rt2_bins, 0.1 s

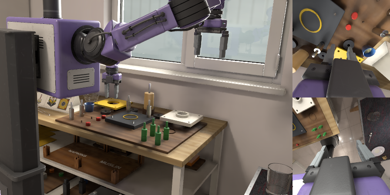R 450 -400 419, 0 0 -100, 0 -100 0, 94. L 523 206 127, 0 1 -100, -45 89 1, 41. Base. Camera -537 -947 515, 74 63 -24, 66 -75 4

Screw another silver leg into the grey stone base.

0 128 128 128 128 128 128 0 121 134 128 128 128 163 145 128 128 128
